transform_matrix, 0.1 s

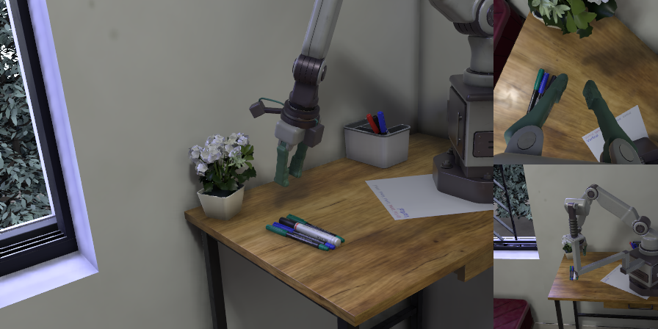R 404 170 92, 24 -21 -95, -47 -88 8, 28. Camera 276 1151 460, 20 -92 -33, -98 -18 -8
matrix: 0.847 -0.474 0.243 0.404 -0.430 -0.877 -0.214 0.170 0.314 0.077 -0.946 0.092; gripper: 0.028

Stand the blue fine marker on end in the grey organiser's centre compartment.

matrix: 0.774 -0.540 0.331 0.430 -0.480 -0.841 -0.250 0.207 0.413 0.035 -0.910 0.065
